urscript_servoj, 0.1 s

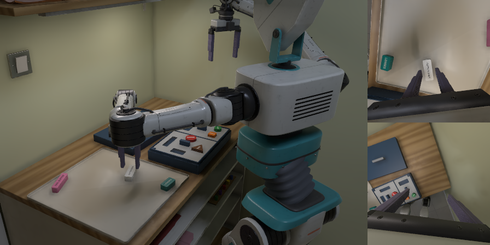R joints 120 13 -94 51 -68 110 -139, 540 -120 1147, 0 0 -100, 0 -100 0, 128. L joints 79 93 -86 118 87 -84 -13, 332 442 854, 0 0 -100, 62 79 -1, 44. Torso joints 322. Base. Camera -666 833 1523, 77 -48 -42, -52 -85 2
servoj([2.0894, 0.2239, -1.6459, 0.8973, -1.1892, 1.9135, -2.4200]) # right
rq_move(0) # right
servoj([1.3837, 1.6189, -1.5071, 2.0568, 1.5255, -1.4611, -0.2221]) # left
rq_move(167) # left
set_torso([0.322])
set_base([0.000, 0.000, 0.0000])

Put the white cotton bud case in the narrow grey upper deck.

servoj([1.3659, 1.6214, -1.5204, 2.0666, 1.5045, -1.4281, -0.2124]) # left
set_base([0.000, 0.000, -0.0004])
